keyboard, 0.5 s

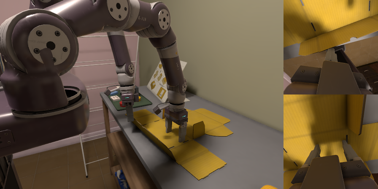R 135 407 634, 1 100 0, 51 0 -86, 74. L -60 348 676, 6 99 -14, 1 -14 -99, 0. Base. Camera 1272, -1 33 95, 100 3 0

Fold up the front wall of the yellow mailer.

L> d58 f20 w36 k3 l1
